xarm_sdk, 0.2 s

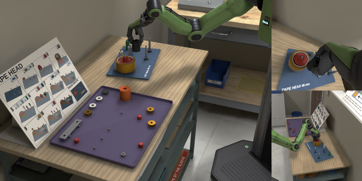R 532 -453 153, 0 0 -100, 36 -93 0, 34, tips 15 22 124, 24 71 125, 6 71 125, -10 43 56. Base. Camera 1253 1032 918, -37 -76 -54, -90 44 -2
arm.set_servo_cartesian([531.8, -453.3, 153.4, -179.8, 0.1, 21.1])
arm.set_gripper_position(300)
arm.move_thumb(15.0, 22.3, 124.2)
arm.move_index(23.7, 71.1, 125.2)
arm.move_middle(5.6, 71.3, 124.8)
arm.move_ring(-10.0, 43.0, 55.8)
base.move(0.0, 0.0, 0.0)

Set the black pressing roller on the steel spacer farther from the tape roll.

arm.set_servo_cartesian([531.9, -452.7, 154.0, -179.8, 0.1, 21.1])
arm.set_gripper_position(169)
arm.move_thumb(17.0, 45.2, 118.1)
arm.move_index(22.9, 59.4, 122.4)
arm.move_middle(6.3, 61.0, 121.1)
arm.move_ring(-10.0, 43.1, 55.7)
base.move(0.0, 0.0, -1.1)
